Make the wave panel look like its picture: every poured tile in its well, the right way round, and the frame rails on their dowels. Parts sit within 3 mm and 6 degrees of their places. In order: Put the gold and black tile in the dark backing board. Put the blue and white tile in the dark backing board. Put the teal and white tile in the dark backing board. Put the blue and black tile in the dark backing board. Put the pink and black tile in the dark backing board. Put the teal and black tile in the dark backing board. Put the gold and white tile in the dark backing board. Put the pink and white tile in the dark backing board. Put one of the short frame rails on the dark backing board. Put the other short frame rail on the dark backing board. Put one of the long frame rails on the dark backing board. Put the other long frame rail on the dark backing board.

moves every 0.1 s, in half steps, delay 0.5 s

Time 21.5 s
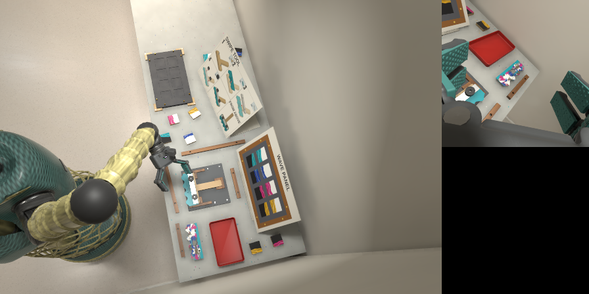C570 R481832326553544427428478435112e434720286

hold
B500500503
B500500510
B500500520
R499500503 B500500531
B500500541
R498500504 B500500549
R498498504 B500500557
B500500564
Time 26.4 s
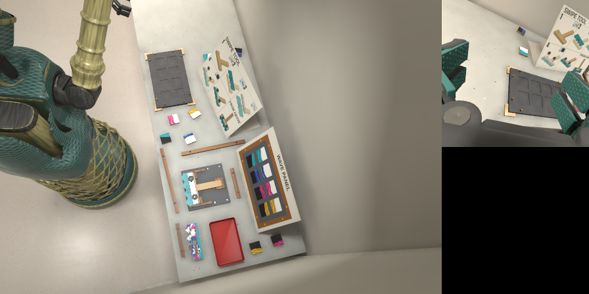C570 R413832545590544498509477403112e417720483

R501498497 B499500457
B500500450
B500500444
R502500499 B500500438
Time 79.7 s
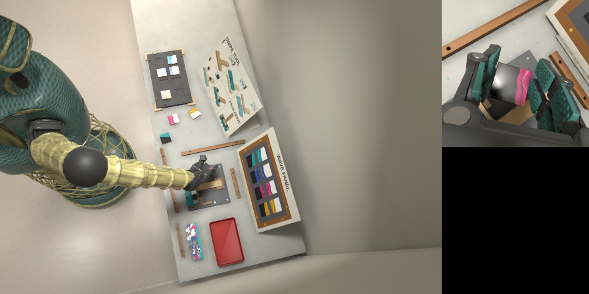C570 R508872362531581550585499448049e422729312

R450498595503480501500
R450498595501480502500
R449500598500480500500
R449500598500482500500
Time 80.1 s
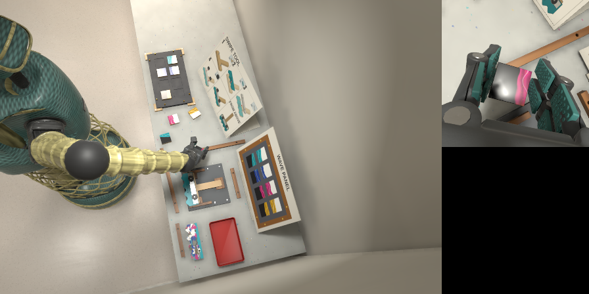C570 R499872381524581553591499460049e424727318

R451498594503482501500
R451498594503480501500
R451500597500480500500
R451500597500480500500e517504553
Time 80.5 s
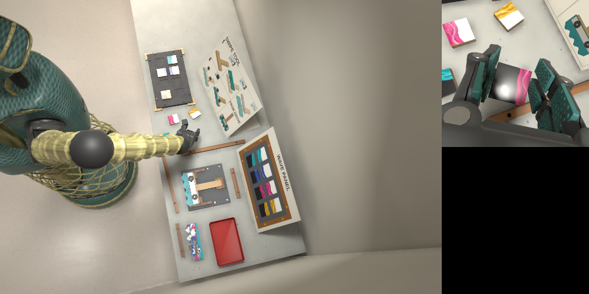C570 R487873405515581556597499475049e426727326

R451498597500480500500e516506551
R451498594502482499500e513506557
R452498596503482501500e511504566
R451500597503480501500
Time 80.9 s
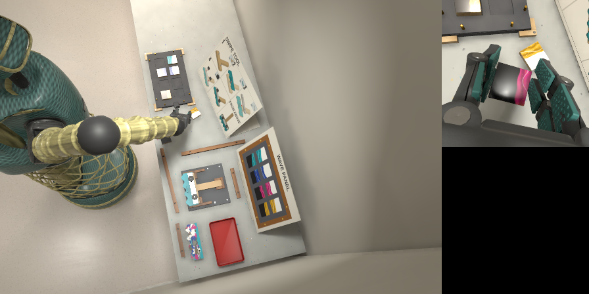C570 R478873423507581558599500488049e430726338

R451502594500482500500
R456504589500482500500
R458510586502482499500
R459520580503484501500
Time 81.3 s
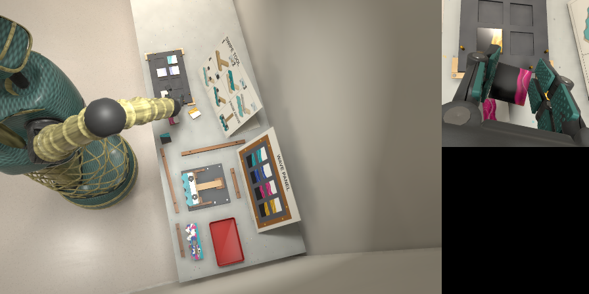C570 R466873448498581558600500504049e433727352

R469534565501488502500
R476544549500492500500
R487542529502496499500
R497534507502498499500
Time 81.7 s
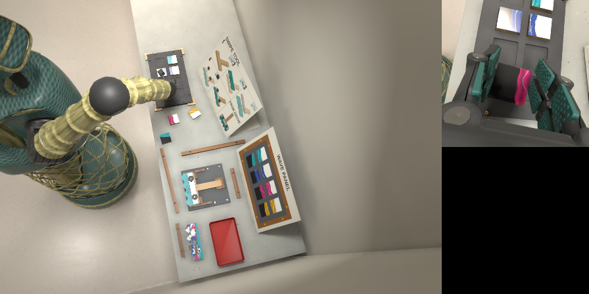C570 R457874465491581557599500516049e434728369

R501518497
hold
hold
R500506500
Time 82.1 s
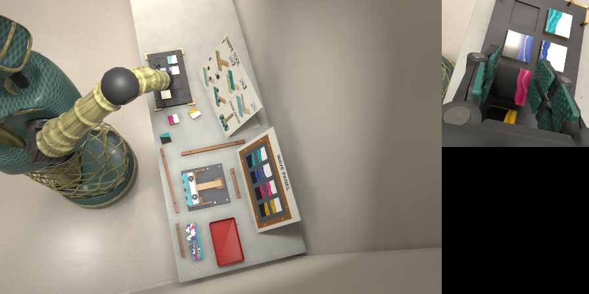C570 R452883477487581557597500523049e441736378

R501512497500498500500
R501512497
R500510500
R500508500
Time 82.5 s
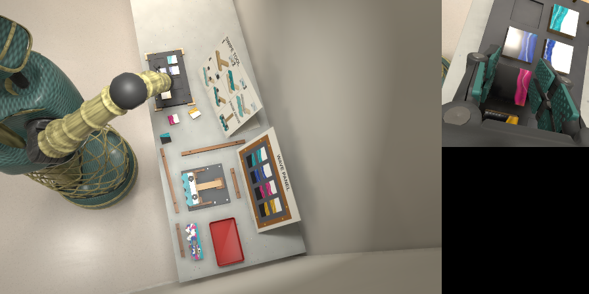C570 R452885477486581557597500524049e443739377

R500506500
R500506500
R500504500
hold
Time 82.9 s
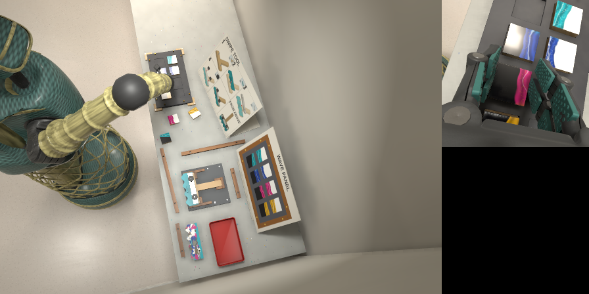C570 R452888476486581557597500525049e446741377

R500502500
hold
hold
R500502500500498500510
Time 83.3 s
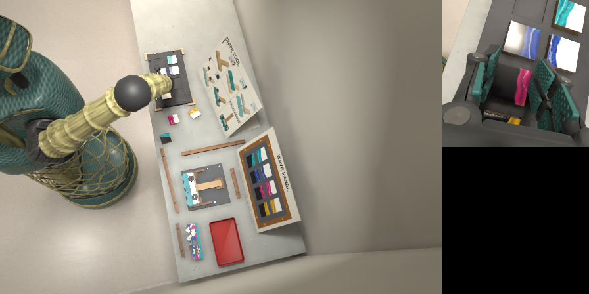C570 R452889476486581557597500524049e447742376

R500502500500498500506
hold
hold
R500488500
R499468498
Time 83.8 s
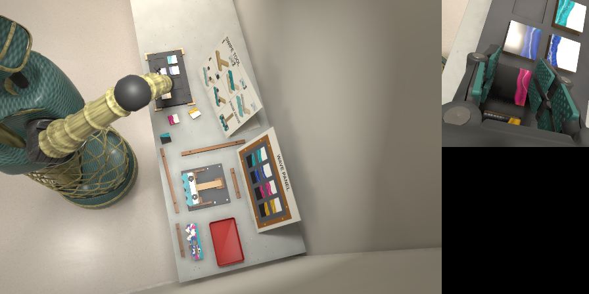C570 R452889476485581557597500525058e446742377

R499456479500500500515
R503456447
R507466419501498502500
R511480405501496502500
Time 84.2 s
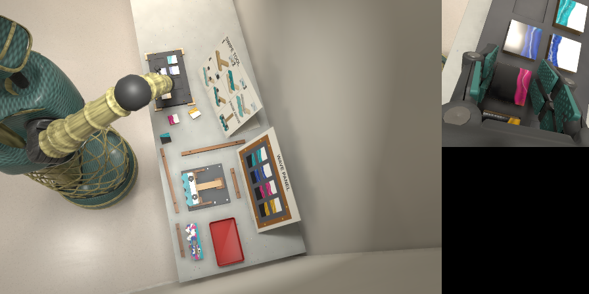C570 R452888476485581557597500525055e446742377

R511492401500496500500e495488417
R510498396500496500500e495492414
R509500394501496502500e491492422
R510502392
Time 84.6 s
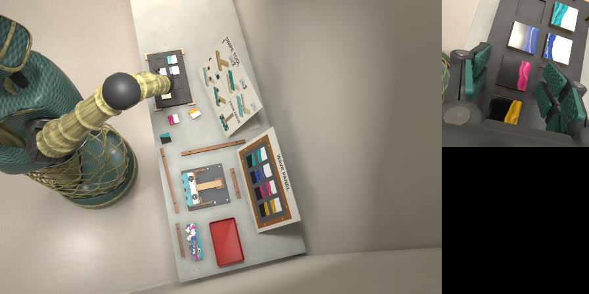C570 R453879466485581557597500525070e439733369

R510502392500496500500
R511500393
R510502396498496501500e473484458
R509504399498496501500e473482474
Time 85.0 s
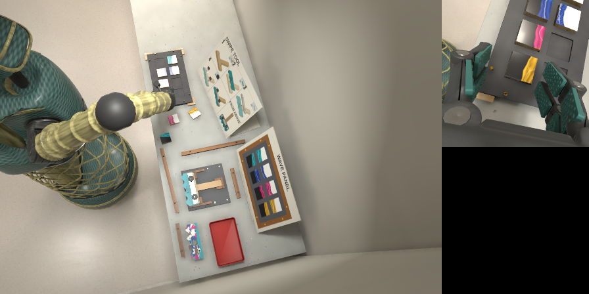C570 R455878443483580558596500528070e437731350

R509508406498496501500e481490472
R509512410500496500500e488500465
R507520430e499508470
R505524457e509512483
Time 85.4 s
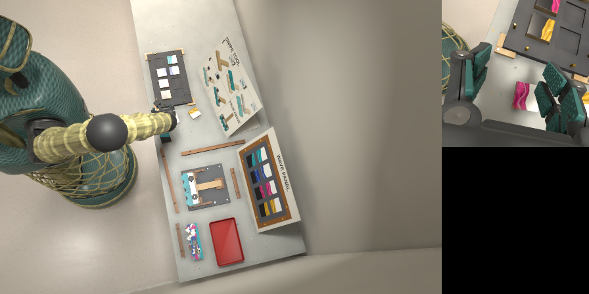C570 R457878419482580558595499530070e432729335

R501518483e511510496
R500508496e505504501
Re502500503
hold
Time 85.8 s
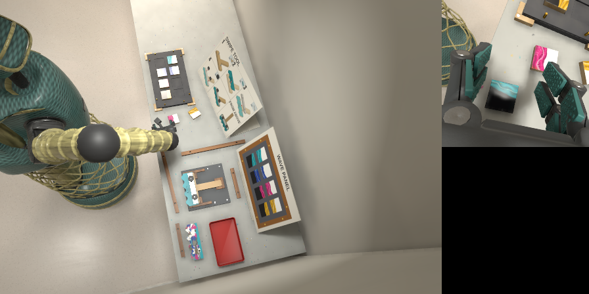C570 R458881400481579558595499532070e430729327

hold
hold
hold
R500500500
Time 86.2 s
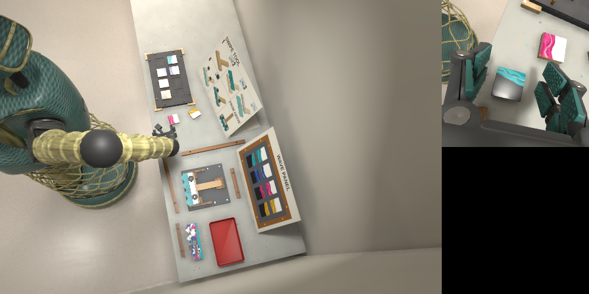C570 R458883398481579558595500532070e431730325

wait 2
R500518504500498500500
R502534508
R503538505
R501530502
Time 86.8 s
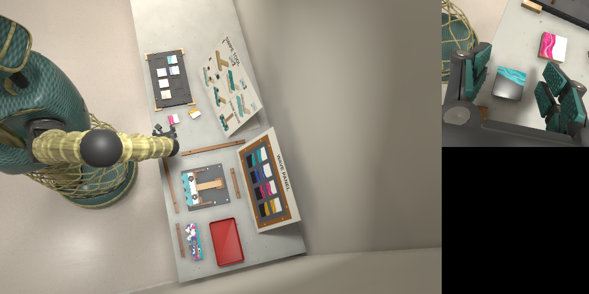C570 R459883398481580557595500532070e431730326

R498518501
hold
hold
R500500500500500500470
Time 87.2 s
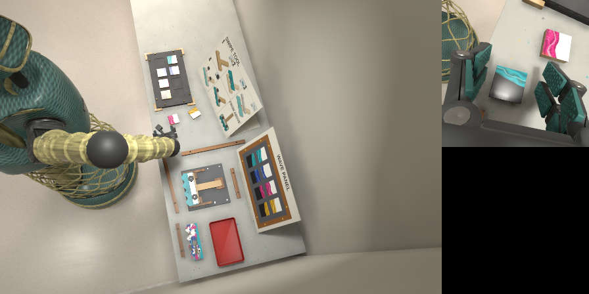C570 R459890399480580557594500533070e436735325

hold
hold
hold
R498500501
